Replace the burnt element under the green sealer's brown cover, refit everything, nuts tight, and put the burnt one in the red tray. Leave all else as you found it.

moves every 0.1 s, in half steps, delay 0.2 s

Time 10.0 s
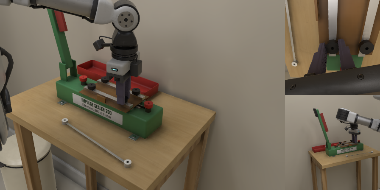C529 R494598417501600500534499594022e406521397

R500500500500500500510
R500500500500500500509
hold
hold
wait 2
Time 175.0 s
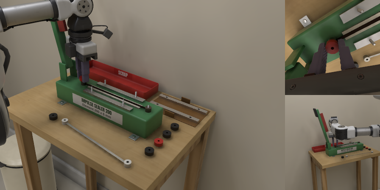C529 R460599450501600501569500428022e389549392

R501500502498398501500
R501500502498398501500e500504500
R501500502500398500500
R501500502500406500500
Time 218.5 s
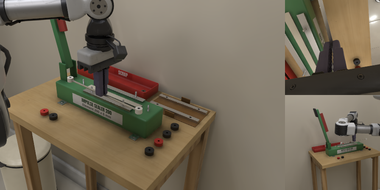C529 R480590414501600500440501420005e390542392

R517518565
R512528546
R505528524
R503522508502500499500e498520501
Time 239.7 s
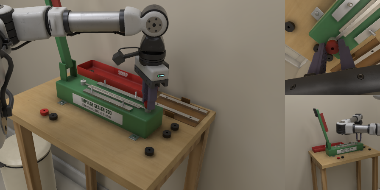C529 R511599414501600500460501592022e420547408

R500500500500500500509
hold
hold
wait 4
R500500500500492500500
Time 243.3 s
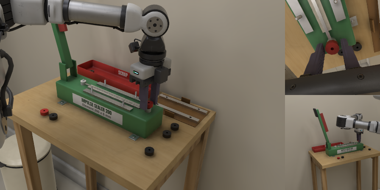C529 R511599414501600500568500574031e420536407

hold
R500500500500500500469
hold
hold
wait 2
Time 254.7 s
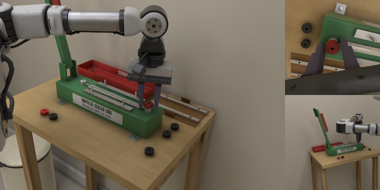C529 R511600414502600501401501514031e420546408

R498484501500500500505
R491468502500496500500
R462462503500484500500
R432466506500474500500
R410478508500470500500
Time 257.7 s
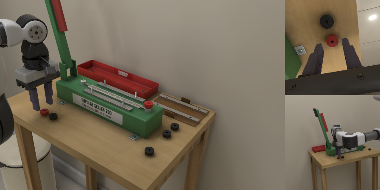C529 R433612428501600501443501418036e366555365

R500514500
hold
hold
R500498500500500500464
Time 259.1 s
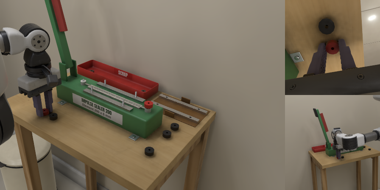C529 R434618428501600500443500418024e367557366

R502416499500476500500
R512406496500472500500
R527408492500470500500
R557438482498470501500
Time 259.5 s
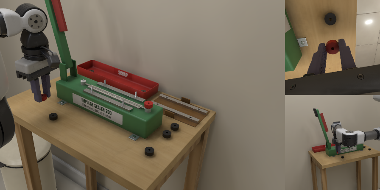C529 R434602428501600501456501410024e367551366

R586470477500472500500
R598492483500472500500
R594498501500472500500
R567500542500472500500
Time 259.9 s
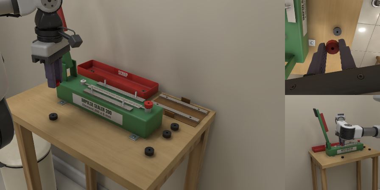C529 R448591423500600501476501403024e371542372

R533502580499472498500e546504553
R511504594499470498500
R503506590502470499500
R497512575503472500500
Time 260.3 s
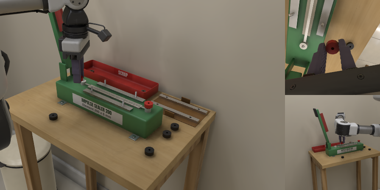C529 R461591434501600499498499400024e383540385

R494518558503474500500
R493522533501480502500
R494520515500488500500
R496512505
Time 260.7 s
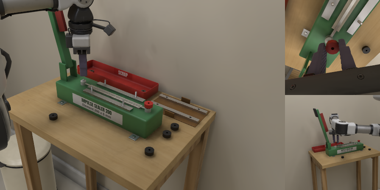C529 R461594449501600500518500402024e390541391

hold
hold
hold
R499504498501500502500
R499508498
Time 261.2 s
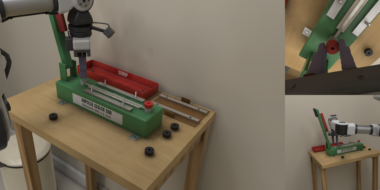C529 R460596450501600500522500402024e390542392

R500510500
R500510500
R500510500
R500510500502506499500
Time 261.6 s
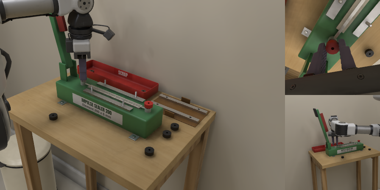C529 R460597450500600500522500402024e390542392

R500506500502544499500
R500504500500578500500
R500504500500558500500
R500504500500522500500
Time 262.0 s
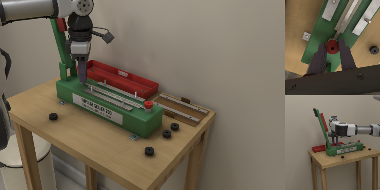C529 R460599450501600501500501400024e390543392

hold
hold
R500502500500542500500
R500502500500584500500
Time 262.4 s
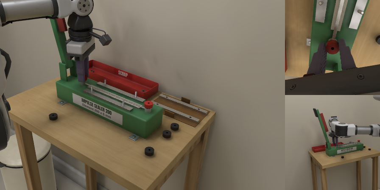C529 R460599450501600501483501402024e390544392

R500502500500598500500
R500500500500600500500
R500500500500600500500
R500500500500600500500e501512502
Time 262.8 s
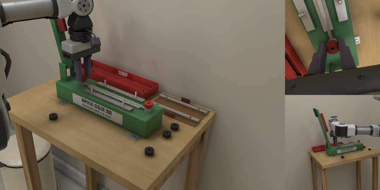C529 R460599450501600501432501427024e390545392

R500500500500598500500
R500500500500598500500
R501500502500600500500
R501500502499600498500
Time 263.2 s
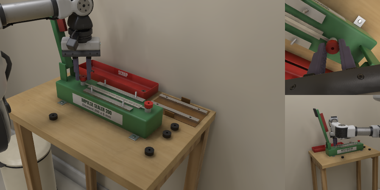C529 R460599450501600501400501493024e389546392

R501500502499598498500
R501500502502592499500
R501500502502558499500
hold
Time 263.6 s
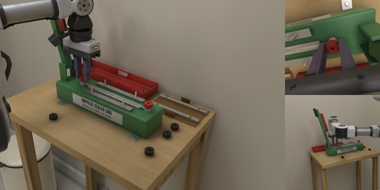C529 R460599450501600500417501555024e390547392

hold
hold
R503500500499500498510
R503500500499500498507
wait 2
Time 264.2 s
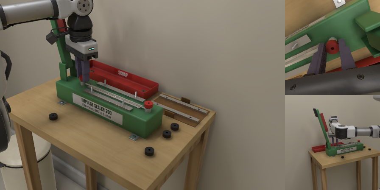C529 R460599450501600500434501575024e390548392

R500502500500476500500
R498500501500436500500
R498500501500408500500
R499500498500400500500e500498500
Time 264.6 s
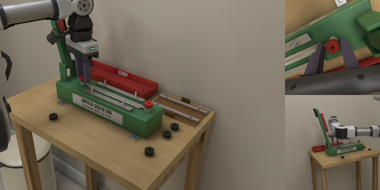C529 R460599450501600500429501570031e390548392

R499500498500398500500
R500500500500398500500
R500500500500398500500
R500500500500398500500e500496500
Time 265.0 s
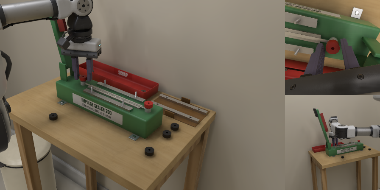C529 R460599450502600501400502505031e389547392

R500500500500398500500
R500500500500400500500
R500500500498400501500
R500500500498398501500
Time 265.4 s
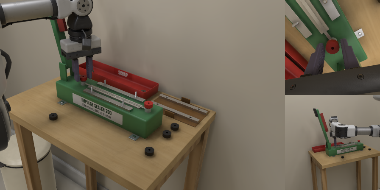C529 R460599450501600501425502434031e389545392

R500500500500398500500e500498500
R500500500500398500500
R500500500500398500500
R500500500500400500500
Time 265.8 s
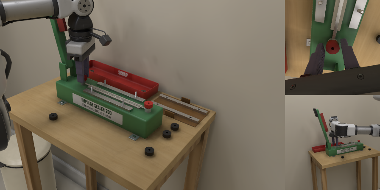C529 R460599450501600501491501400031e390544392

R499500498500400500500
R499500498500398500500
R500500500500398500500
R500500500500398500500e500498500
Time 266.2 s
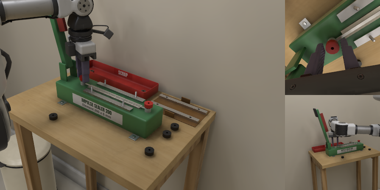C529 R460599450501600500562500422031e390542392

R500500500500398500500
R500500500500398500500
R500500500498400501500
R500500500498400501500
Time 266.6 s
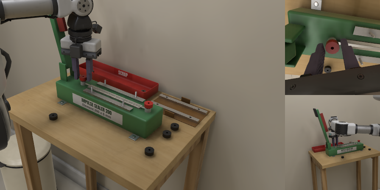C529 R460599450501600500599499488031e390541391

R500500500500422500500
R500500500500462500500
R500500500500490500500
hold
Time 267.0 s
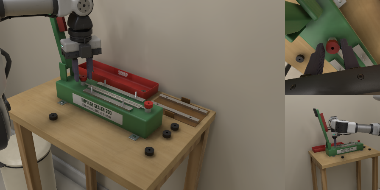C529 R460599450501600500584499554031e390538391

R500500500500500500469
hold
hold
hold
hold
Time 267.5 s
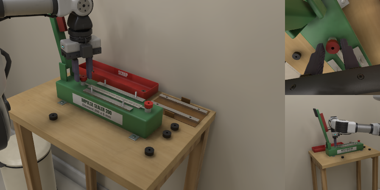C529 R460599450501600500581499558030e390538391

hold
R500500500500524500500
R500500500500564500500
R500500500500592500500
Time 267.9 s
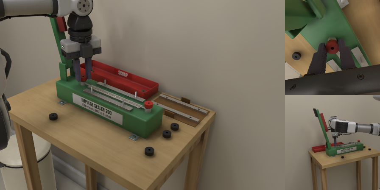C529 R460599450501600500583499556023e390538391

R500500500500600500500
R500500500500602500500
R500500500502602499500
R500500500502602499500
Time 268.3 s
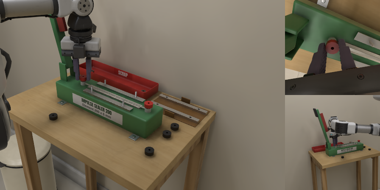C529 R460599450501600500600499492023e390540391

R500500500500602500500e497516500
R500500500500600500500
R500500500500600500500
R500500500500602500500
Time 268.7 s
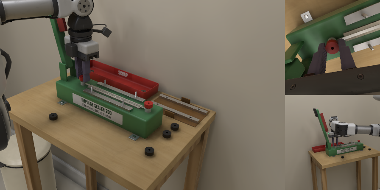C529 R460599450500600501566500425023e390542392

R500500500500602500500
R500500500500602500500
R502500499500602500500
R502500499500602500500
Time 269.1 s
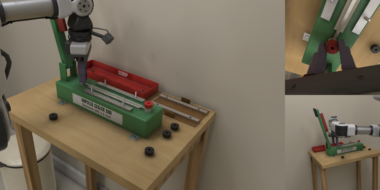C529 R460599450500600501496501400023e390544392

R502500499499602498500
R502500499499602498500
R502500499500602500500
R502500499500602500500e501510502
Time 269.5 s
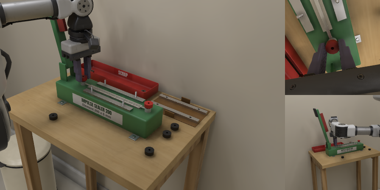C529 R460599450501600501428501431023e389545392

R502500499500602500500
R502500499499602498500
R500500497499602498500
R500500497500600500500
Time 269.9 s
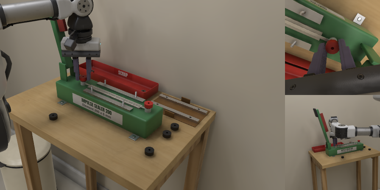C529 R460599450501600501400501491023e389547392

R500500497500600500500
R500500497500580500500
R500500497500540500500
hold
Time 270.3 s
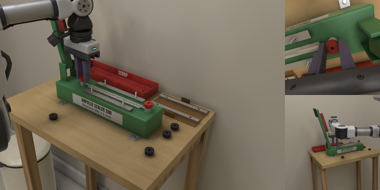C529 R460599450501600501427500568023e389548392

hold
R500500500500500500500
hold
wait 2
R500500500500500500510
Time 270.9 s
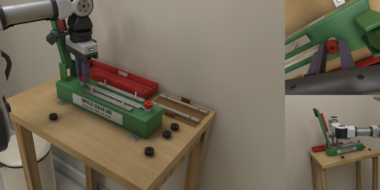C529 R460599450501600501434500576023e389548392

R500500500500500500508
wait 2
R500500500500496500500
R500500500500464500500
R499500498499424498500
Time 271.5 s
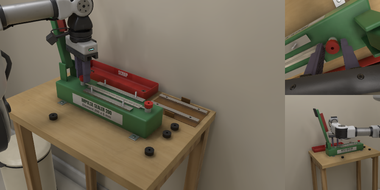C529 R460599450501600501434500575031e389548392

R499500498500404500500
R500500500498398501500
R501500502500398500500
R500500500500398500500
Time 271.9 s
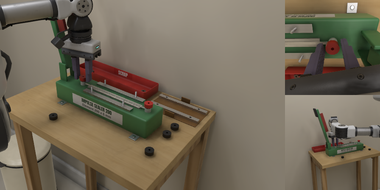C529 R460599450501600501404501528031e389547392

R500500500500398500500
R500500500500398500500
R500500500500400500500
R500500500500400500500e500498500
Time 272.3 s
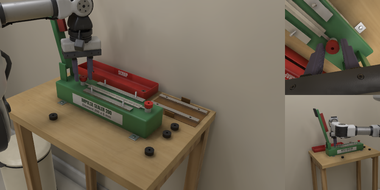C529 R460599450501600501407501462031e389545392

R500500500500398500500
R500500500500398500500
R500498500500398500500
R500500500500398500500
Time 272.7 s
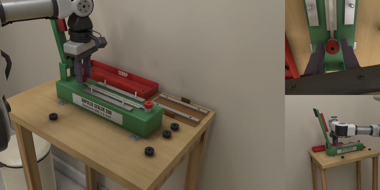C529 R460599450501600501468501405031e389544392

R500500500500398500500
R500500500500400500500
R500500500500400500500
R500500500500398500500
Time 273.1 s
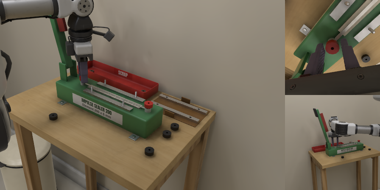C529 R460599450500600501543500410031e390541391

R500500500500398500500e499498498
R500500500500398500500
R500500500500398500500
R500500500500398500500
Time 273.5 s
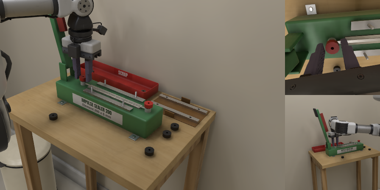C529 R460599450501600500594500465031e390540391

R500500500500400500500
R500500500500402500500
R500500500500432500500
hold
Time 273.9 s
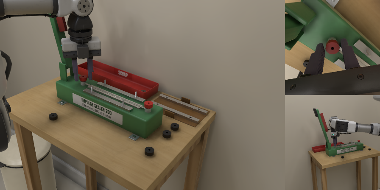C529 R460599450501600500592499539031e390537391

R500500500500496500500
R500500500500500500469
hold
hold
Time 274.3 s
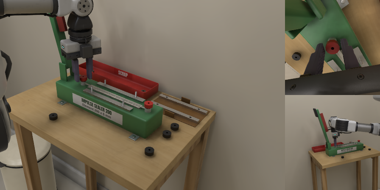C529 R460599450501600500582499558031e390536391

hold
R500500500500502500500
R500500500500534500500
R500500500500576500500
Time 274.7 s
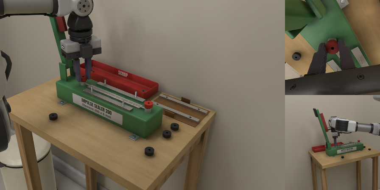C529 R460599450501600500582499558023e390536391

R500500500500596500500
R500500500500600500500
R500500500500602500500
R500500500500602500500
